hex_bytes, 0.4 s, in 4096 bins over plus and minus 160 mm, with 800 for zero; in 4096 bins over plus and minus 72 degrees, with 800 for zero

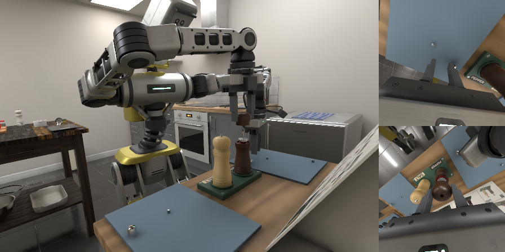R 153 90 582, 1 100 0, 93 -1 37, 45. L 232 233 700, 0 100 1, -55 0 -84, 30. Base. Camera 284, -1 19 98, 100 5 0

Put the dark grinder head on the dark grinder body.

8037F6956800800800A21800800800800800800BA4800800800
